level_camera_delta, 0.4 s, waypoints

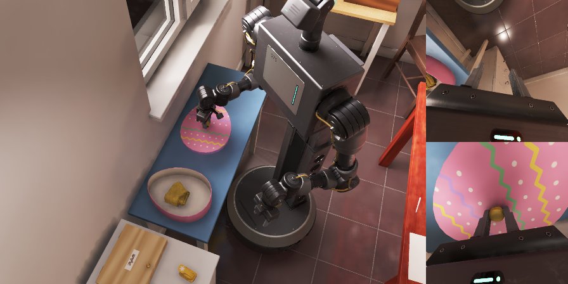R -38 1486 1086, 0 100 0, -46 0 -89, 28. L 193 1470 593, -12 99 -8, 49 -1 -87, 56. Base. Camera 1610, 0 84 55, 100 0 0

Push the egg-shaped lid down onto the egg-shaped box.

R501500500500500500472 L500500500 B500500574
